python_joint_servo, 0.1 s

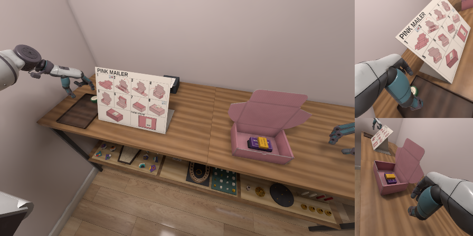R joints 20 61 11 94 98 -75 -46, 599 -544 149, 6 19 -98, 70 69 18, 28, tips 21 34 153, 30 82 155, 6 82 155. L joints 87 81 -80 72 123 -56 -58, 650 703 141, 1 -1 -100, -81 58 -1, 56, tips 21 -6 153, 21 -110 154, 9 -54 93. Torso joints 517. Base. Head 14 49. Camera 165 20 637, 64 16 -75, 25 -97 0
right.servo_j([0.355, 1.057, 0.199, 1.636, 1.708, -1.305, -0.797])
right.gripper.move(0.028)
right.move_thumb(0.021, 0.034, 0.153)
right.move_index(0.030, 0.082, 0.155)
right.move_middle(0.006, 0.082, 0.155)
left.servo_j([1.510, 1.419, -1.390, 1.249, 2.140, -0.969, -1.020])
left.gripper.move(0.056)
left.move_thumb(0.021, -0.006, 0.153)
left.move_index(0.021, -0.110, 0.154)
left.move_middle(0.009, -0.054, 0.093)
torso.move(0.517)
base.move(0.000, 0.000, 0.000)
head.move(0.250, 0.851)

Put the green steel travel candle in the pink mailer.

right.servo_j([0.355, 1.056, 0.200, 1.634, 1.709, -1.305, -0.798])
right.move_thumb(0.022, 0.034, 0.153)
right.move_middle(0.006, 0.083, 0.155)
left.servo_j([1.506, 1.256, -1.355, 0.968, 2.193, -1.154, -1.307])
